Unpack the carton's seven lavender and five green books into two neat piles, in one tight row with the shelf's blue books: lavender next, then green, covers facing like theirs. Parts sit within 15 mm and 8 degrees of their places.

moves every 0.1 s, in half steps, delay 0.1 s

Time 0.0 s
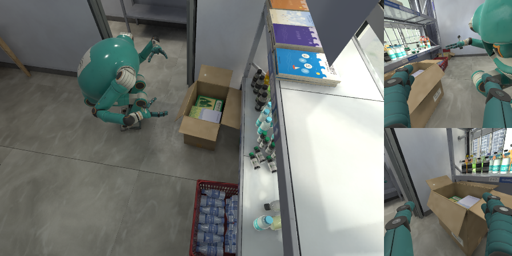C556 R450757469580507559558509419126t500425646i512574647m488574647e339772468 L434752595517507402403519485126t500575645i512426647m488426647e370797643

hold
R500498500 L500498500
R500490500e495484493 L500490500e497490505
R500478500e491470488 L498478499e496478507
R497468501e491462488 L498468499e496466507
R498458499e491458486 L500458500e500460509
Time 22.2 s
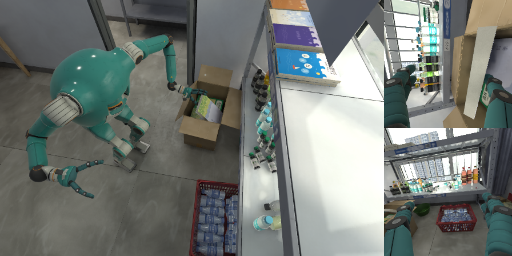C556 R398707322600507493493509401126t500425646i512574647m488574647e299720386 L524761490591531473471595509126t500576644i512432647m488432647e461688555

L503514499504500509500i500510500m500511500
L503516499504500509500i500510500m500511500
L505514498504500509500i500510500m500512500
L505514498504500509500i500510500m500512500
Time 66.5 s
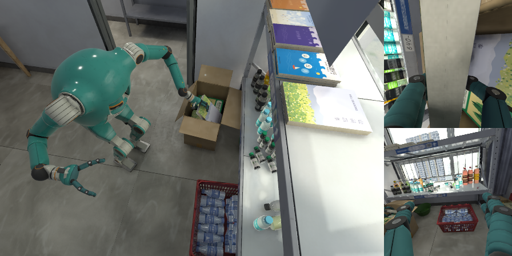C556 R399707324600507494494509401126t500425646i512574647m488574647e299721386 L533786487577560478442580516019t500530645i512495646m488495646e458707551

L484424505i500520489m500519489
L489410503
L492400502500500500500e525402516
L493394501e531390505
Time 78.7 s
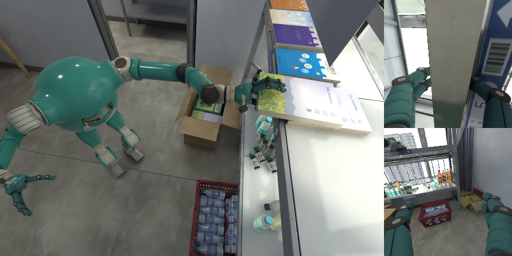C556 R346707305594507465465509407126t500425646i512574647m488574647e269721394 L576618362597483482517598497055t500540645i512467646m488469646e496657437

Lt500517499
Lt500518499
L504514497t500518499i500500501
L501516498t500519499
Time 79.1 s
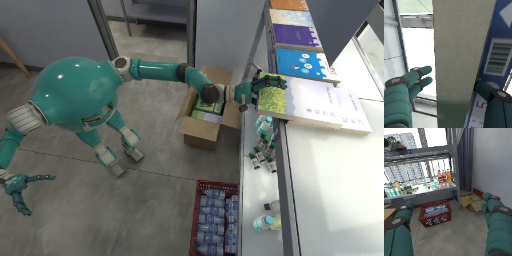C556 R346707305594507465465509407126t500425646i512574647m488574647e269721394 L576617362597482482518598497064t500543645i512462646m488462646e496657437

L488522501t500520498
L476526503502500505500t500520498
L459524505502500513500t500520498
L440510511503498515500t500501500
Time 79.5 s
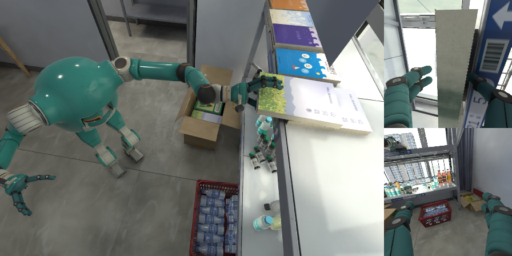C556 R346707305594507465465509407126t500425646i512574647m488574647e269721394 L572620362597484482516599497076t500555645i512462647m488462646e496658439

L424494514503498520500t500487501
L420490514504500522500t500482502e499478506
L427486513503500520500t500485501e497470505
L437486512499500515500t500489500e497478494
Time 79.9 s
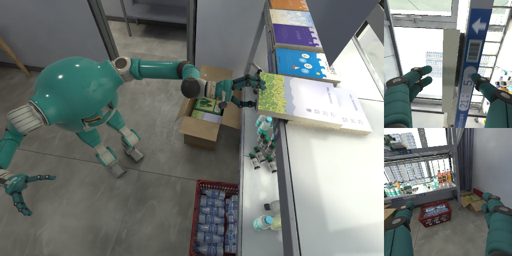C556 R346707305594507465465509407126t500425646i512574647m488574647e269721394 L557620365598497482502600499072t500551645i512462647m488462646e496656442

L460488506467498514500t500493500e498500487
L487496500431496515500
L498500499407496516500t500498500
L501502498400496517500
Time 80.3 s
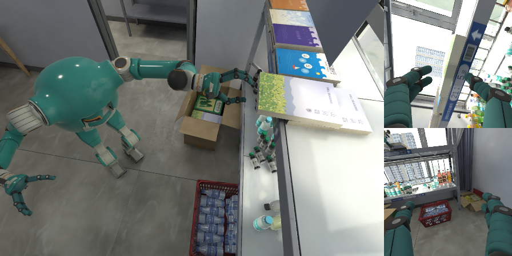C556 R346707305594507465465509407126t500425646i512574647m488574647e269721394 L548618366598505482489593466061t500540646i512462647m488462646e496658438

L501500498398496516500e496536473
L499500497400496517500
L498498499410496515500
L500500500425496512500
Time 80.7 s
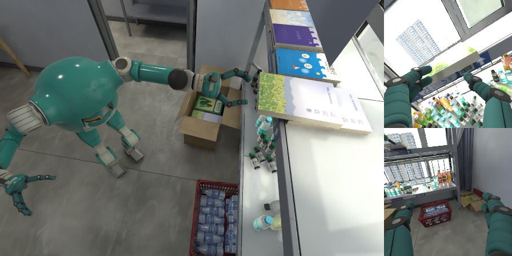C556 R346707305593507465465509407126t500425646i512574647m488574647e269721394 L548618366598505482482549415060t500539646i512462647m488462646e495664433

L510500499456496506500
L521500495
L531498494
L538500493
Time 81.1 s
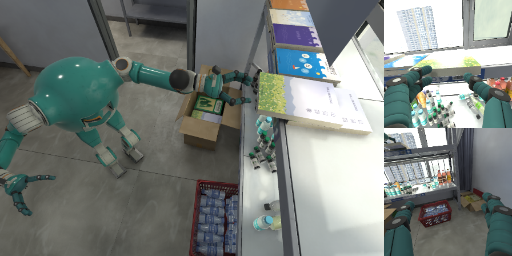C556 R346707305593507465465509407126t500425646i512574647m488574647e269721394 L550618366598505483482515403060t500539646i512462647m488462646e494668428

L545500492e501488503
L549498493
L554498493
L553502490m500500501
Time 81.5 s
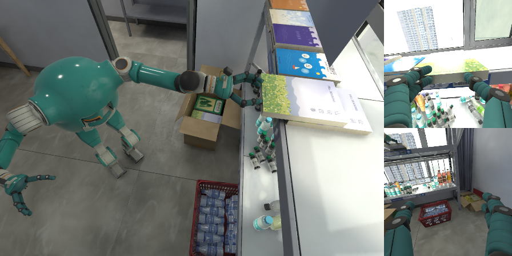C556 R346707305594507465465509407126t500425646i512574647m488574647e269720394 L560618364598505483482515403060t500539646i512462647m488462646e493666428

L550502491
L547500493
L542500493
L535500494
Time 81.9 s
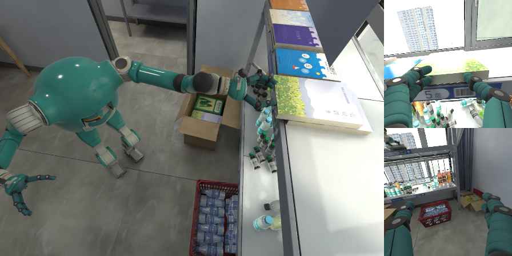C556 R346707305593507465465509407126t500425646i512574647m488574647e269720394 L571618362598505483482516403060t500539646i512462647m488462647e493663425

L531500496
L527500496
L518500496
L503500499
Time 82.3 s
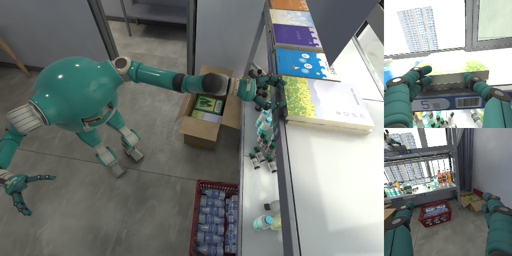C556 R346707305593507465465509407126t500425646i512574647m488574647e269720394 L578618361598505483482516403060t500539646i512462647m488462647e492661423

L463498505
L425496512e511524526
L409504512499504502500e512528532
L415516511501508503500
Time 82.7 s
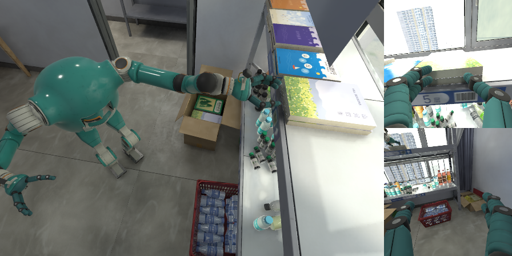C556 R346707305594507465465509407126t500425646i512574647m488574647e269721394 L570617362598505482482516403060t500539646i512462647m488462647e493663425

L435528506507512504500
L460532503514514503500
L479520500512508502500
L494508499
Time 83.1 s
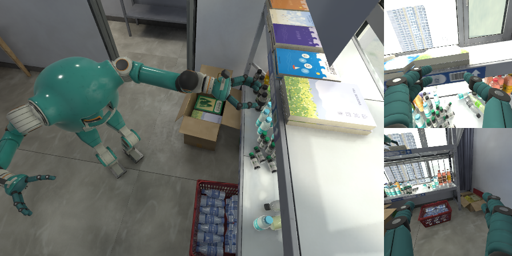C556 R346707305594507465465509407126t500425646i512574647m488574647e269721394 L556622364596507474473520406060t500539646i512462647m488462647e495670432

hold
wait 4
L502500501
hold
L502500501
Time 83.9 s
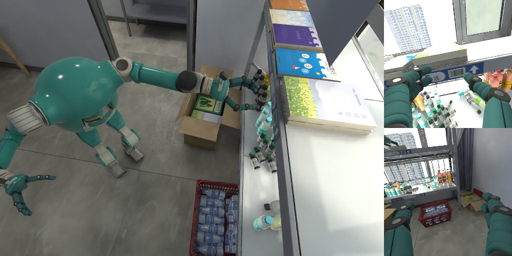C556 R346707305594507465465509407126t500425646i512574647m488574647e269721394 L555623364596508474473522406060t500539646i512462647m488462647e495670432

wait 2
L487514500507508499500
L476530498516514500500
L473538499518518501500
L472540496518518501500e506516540
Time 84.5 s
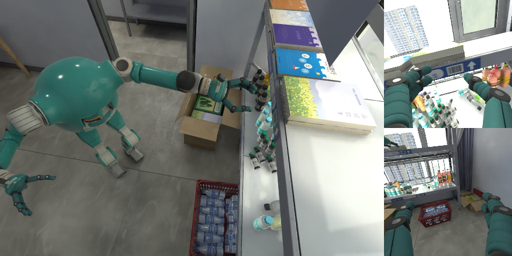C556 R346707305594507465465509407126t500425646i512574647m488574647e269721394 L552627364594510468466529410060t500539646i512462647m488462647e496674437

L473542495518518501500
L475542496518520501500
L475542496519520499500
L474540497517520498500
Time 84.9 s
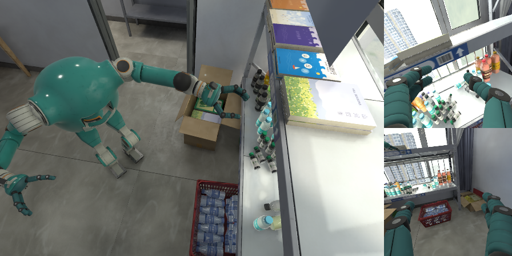C556 R346707305594507465465509407126t500425646i512574647m488574647e269720394 L546635363589514458455539419060t500539646i512462647m488462647e496676443

L474540497517520498500
L475540496519520499500
L475540496518520496500e501506537
L475542496518520496500e501506541
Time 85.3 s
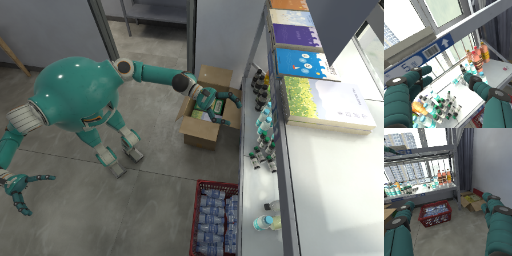C556 R346707305594507465465509407126t500425646i512574647m488574647e269720394 L540644362583519447445550433060t500539646i512462647m488462647e497680451

L475542496518522496500e499506540
L475540496516522495500
L476540498516522495500
L477540497516522495500
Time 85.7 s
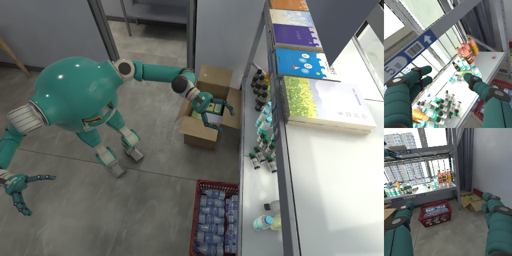C556 R346707305594507465465509407126t500425646i512574647m488574647e269721394 L534653361574523437438560449060t500539646i512462647m488462647e496681459

L475542496516522495500
L475542496517520493500
L475540496515522492500
L475542496515522492500
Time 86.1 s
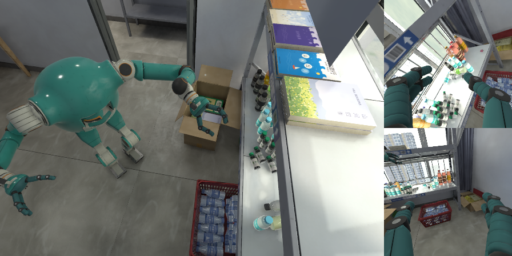C556 R346707305594507465465509407126t500425646i512574647m488574647e269721394 L529662360565528429435568468060t500539646i512462647m488462647e495682466

L474542497515522492500e495492534
L474540497514524491500
L475540496514524491500
L475540496514522491500
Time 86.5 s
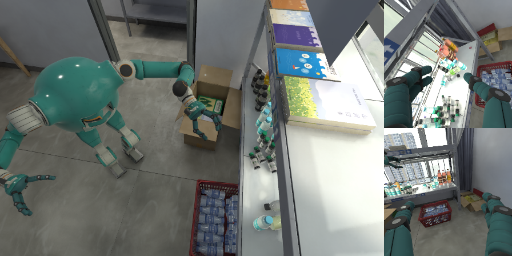C556 R346707305594507465465509407126t500425646i512574647m488574647e269721394 L523671359554532422435575487060t500539646i512462647m488462647e494681473

L477542497515522490500
L475542496515524490500
L475540496513524489500
L475540496513524489500
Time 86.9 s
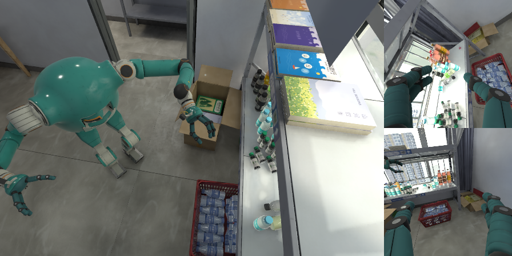C556 R346707305594507465465509407126t500425646i512574647m488574647e269721394 L517681358542537417441581506060t500539646i512462647m488462647e493680478

L475542496512524491500
L477542497512524491500
L477540497511524488500
L474540497511526488500
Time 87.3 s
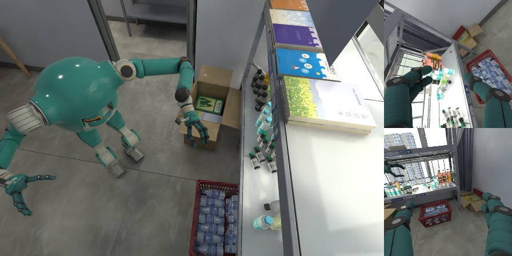C556 R346707305594507465465509407126t500425646i512574647m488574647e269721394 L511690357531541414451584523060t500539646i512462647m488462647e492679480

L472542496511526488500e500488504
L475540496509524487500e501486503
L475540496508524489500e501494498
L475540496508526489500
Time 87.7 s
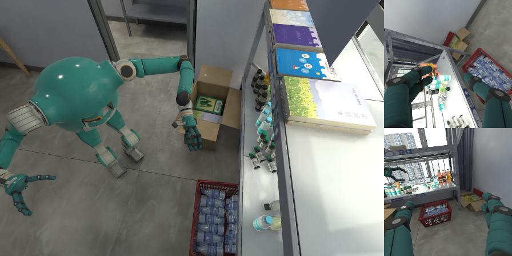C556 R346707305594507465465509407126t500425646i512574647m488574647e269721394 L505699356519545413466586537060t500539646i512462647m488462647e492677481

L475542496509526487500
L475540496509526487500
L473540495508526486500
L473540495508526486500
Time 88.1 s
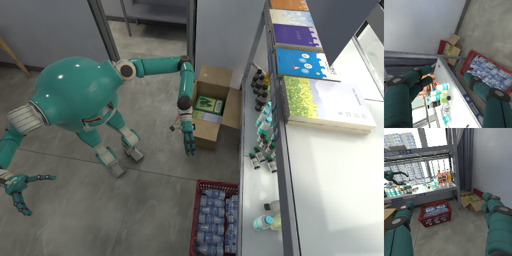C556 R346707305593507465465509407126t500425646i512574647m488574647e269721394 L499708355507550413483586548060t500539646i512462647m488462647e493677480

L475540496507526488500
L477536497507526488500
L485524499504516493500
hold
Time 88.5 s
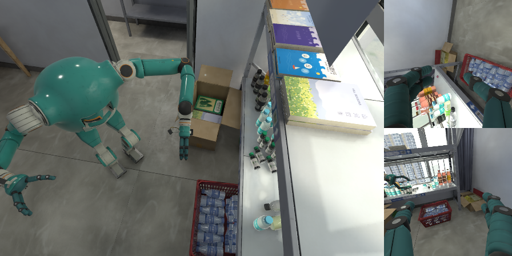C556 R346707305593507465465509407126t500425646i512574647m488574647e269721394 L493716354496554416501584554060t500539646i512462647m488462647e493679478

hold
hold
B500502504
B501508514
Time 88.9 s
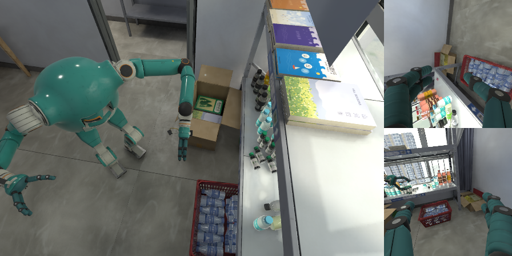C556 R346707305594507465465509407126t500425646i512574647m488574647e269721394 L493717354495554416503584554060t500539646i512462647m488462647e493680477

L500500500 B502516529
B502523542
B502528551
B502530556
